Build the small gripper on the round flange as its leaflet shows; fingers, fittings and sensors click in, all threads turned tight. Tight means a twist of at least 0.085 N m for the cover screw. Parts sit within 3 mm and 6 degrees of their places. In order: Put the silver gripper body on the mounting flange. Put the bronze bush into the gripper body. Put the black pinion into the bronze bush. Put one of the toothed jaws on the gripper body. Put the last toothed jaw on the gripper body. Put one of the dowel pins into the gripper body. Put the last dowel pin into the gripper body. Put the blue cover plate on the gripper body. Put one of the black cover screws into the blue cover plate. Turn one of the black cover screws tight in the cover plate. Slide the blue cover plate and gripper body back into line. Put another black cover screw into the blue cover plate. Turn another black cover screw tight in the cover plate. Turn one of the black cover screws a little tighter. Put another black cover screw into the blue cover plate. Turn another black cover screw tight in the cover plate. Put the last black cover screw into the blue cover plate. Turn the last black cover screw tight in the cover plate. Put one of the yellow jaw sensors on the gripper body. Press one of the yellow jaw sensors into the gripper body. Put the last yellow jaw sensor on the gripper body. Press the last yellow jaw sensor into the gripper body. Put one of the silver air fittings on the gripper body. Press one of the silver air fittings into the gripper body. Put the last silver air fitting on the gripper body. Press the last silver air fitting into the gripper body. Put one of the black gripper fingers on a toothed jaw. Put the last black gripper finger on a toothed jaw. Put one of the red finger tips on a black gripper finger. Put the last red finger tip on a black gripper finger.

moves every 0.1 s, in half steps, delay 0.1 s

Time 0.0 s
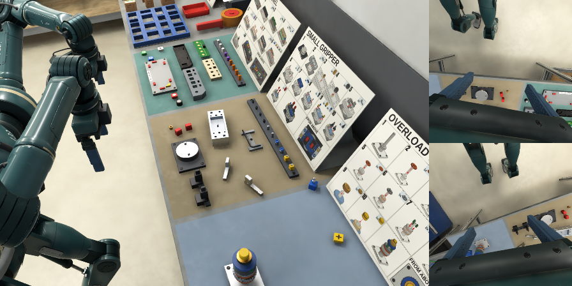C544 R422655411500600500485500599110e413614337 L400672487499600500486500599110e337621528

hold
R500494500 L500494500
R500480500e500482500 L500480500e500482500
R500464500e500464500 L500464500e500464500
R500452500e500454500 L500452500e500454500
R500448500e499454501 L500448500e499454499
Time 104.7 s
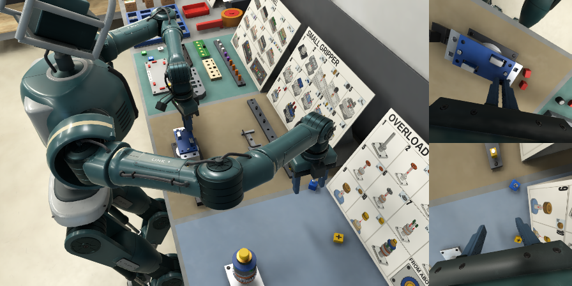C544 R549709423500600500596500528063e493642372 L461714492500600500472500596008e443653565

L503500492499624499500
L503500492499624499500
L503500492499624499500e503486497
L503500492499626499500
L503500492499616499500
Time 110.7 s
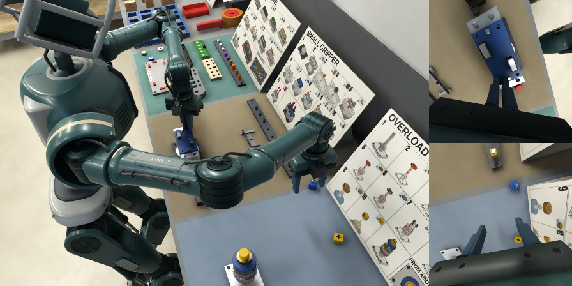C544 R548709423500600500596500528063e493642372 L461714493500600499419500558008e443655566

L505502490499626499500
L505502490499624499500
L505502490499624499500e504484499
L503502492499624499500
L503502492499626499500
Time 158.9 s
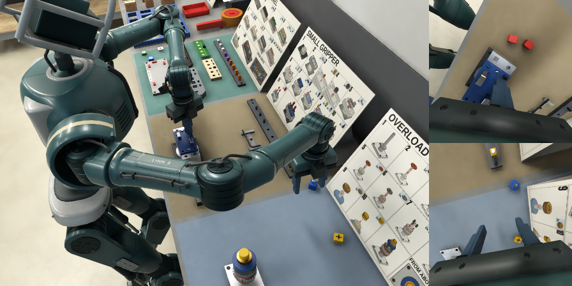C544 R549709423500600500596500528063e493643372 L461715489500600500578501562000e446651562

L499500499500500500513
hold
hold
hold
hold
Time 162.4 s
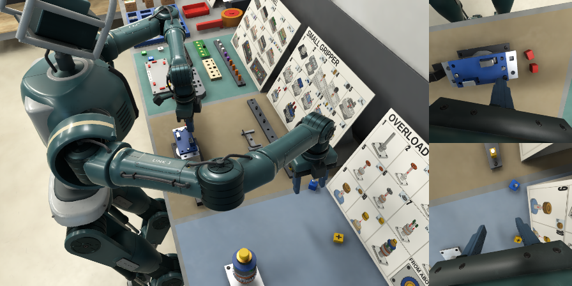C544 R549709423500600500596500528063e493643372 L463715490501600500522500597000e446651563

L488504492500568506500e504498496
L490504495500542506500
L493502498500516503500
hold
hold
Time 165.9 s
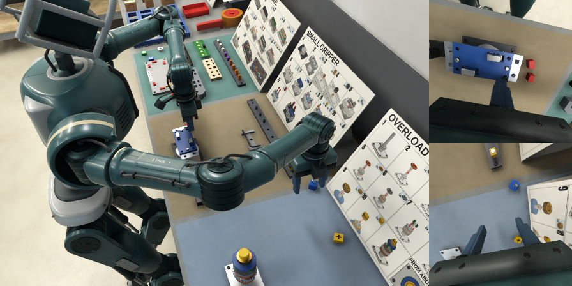C544 R549709423500600500596500528063e493643372 L463714491501600501477500597000e445652564

L488508489497558505500
L488508489498570504500
L489506491498568504500
L489506494498544504500
hold
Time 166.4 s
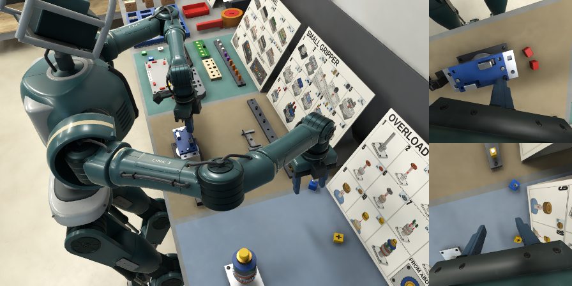C544 R549709423500600500596500528063e493643372 L462715490501600500527500596000e446652563

hold
hold
L490504495498528504500
L490504495498558504500e501494499
L490502495500572503500
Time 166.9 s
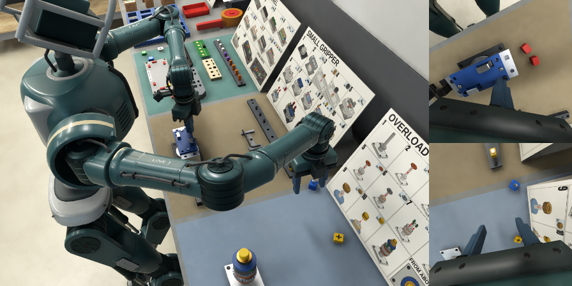C544 R549709423500600500596500528063e493643372 L462715489500600499547500588000e446651563

L490502495500568503500
L493500498500542503500
L496500498499516501500
hold
L497500500500500500500
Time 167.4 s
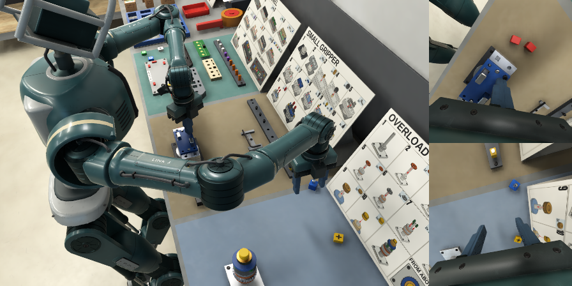C544 R549709423500600500596500528063e493643372 L461715489500600499573501569000e446651562

L497500500501500501513
hold
hold
hold
L502502506500490500500
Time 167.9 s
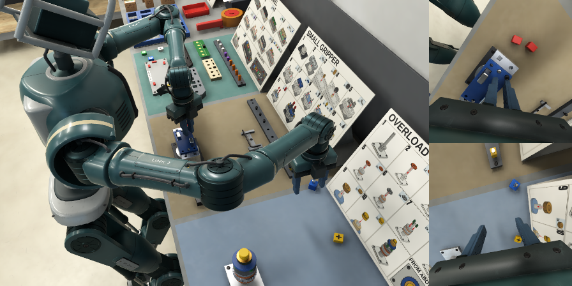C544 R549709423500600500596500528063e493643372 L461715488499600499573501568013e447651562

L502500506500450500500
L502500509501408499500
L500500508503384500500
L495500510501380501500e496506504
L489500512500378503500e493502507
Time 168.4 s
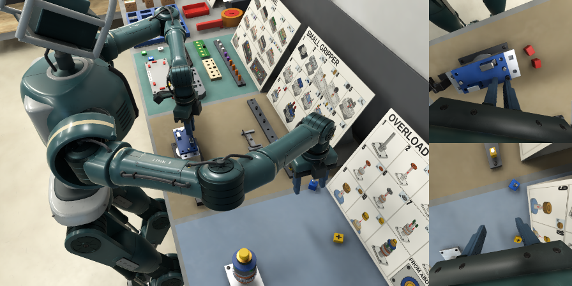C544 R549710423500600500596500528063e493643372 L463715489501600499505501600013e446652563

L484502509500378503500
L480502507500380506500
L474502504498388507500
L472502496498426507500
L472504490
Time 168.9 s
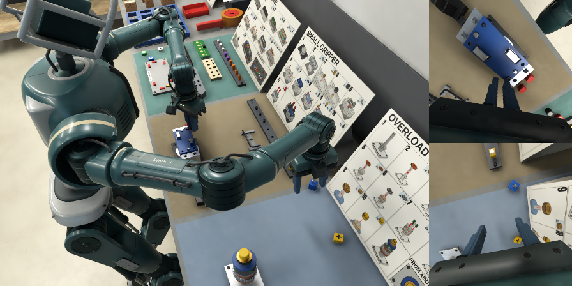C544 R549709423500600500596500528063e493643372 L464715493503600501421502561011e444654565

hold
hold
L484504485
L495502483
L498494483495498507500
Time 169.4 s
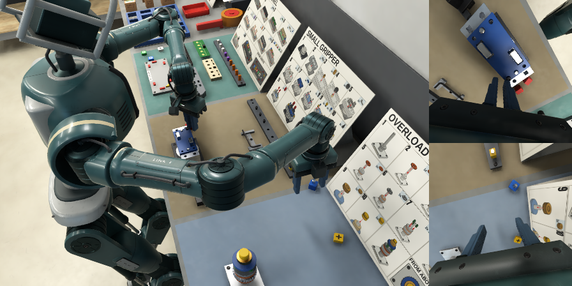C544 R549709423500600500596500528063e493643372 L464714493502600501420500560013e444654564

L501486483494494505500
L498484486496482504500
L494490490497470503500
L493496493496462501500
L491498492496460501500
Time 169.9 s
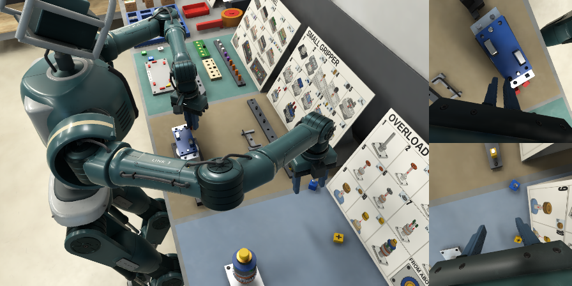C544 R549709423500600500596500528063e493643372 L465712492500600501410500544013e445653564

L489500491497458500500e500496500
L489502491497458500500
L492504491496458501500
L495504488494458500500
L497504487496458498500
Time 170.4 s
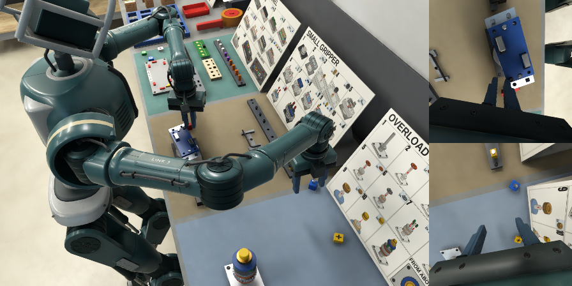C544 R549709423500600500596500528063e493643372 L463712493499600501401499513014e444652564

L495504486496458498500
L495504486494458500500
L495504486494458500500
L495504494496458498500
L492506497496458498500
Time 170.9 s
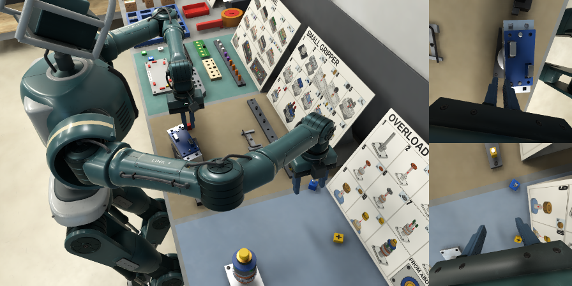C544 R549709423500600500596500528063e493643372 L461712491500600500404500473013e444654564

L493506498497458500500
L495506497499462499500
L496506498499470499500
L495506497497478500500
L496504496499488501500
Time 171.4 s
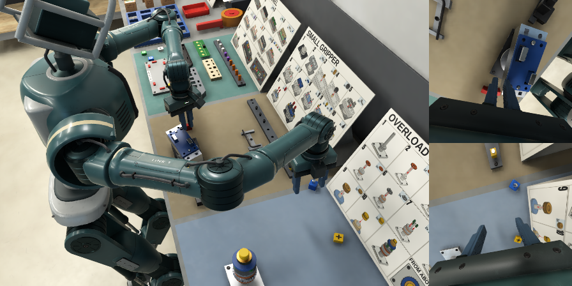C544 R549709423500600500596500528063e493643372 L460712492500600499416500446012e443655565

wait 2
L500504497
hold
L503496497
L504488496500500500500
L502478493504502499500
